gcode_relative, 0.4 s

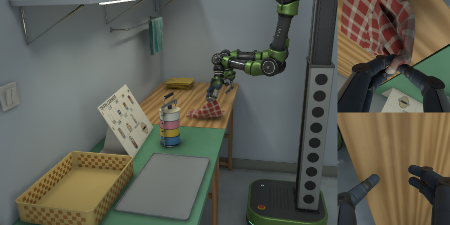R 447 -228 108, 36 -1 -93, 93 -2 36, 49, tips 0 -33 145, 12 33 146, -12 33 147. L 484 83 137, 37 -2 -93, -50 84 -22, 0, tips 0 12 144, 12 -2 146, -12 -1 147. Base. Camera 176 2124 787, 25 -91 -33, -97 -26 -4

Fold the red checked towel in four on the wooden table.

T1 G91 G1 X-4.0 Y80.9 Z-17.8 A0.6 B2.2 C-2.5 S49.8
T2 G91 G1 X-0.5 Y50.8 Z-23.3 A-12.4 B1.4 C28.7 S0.0
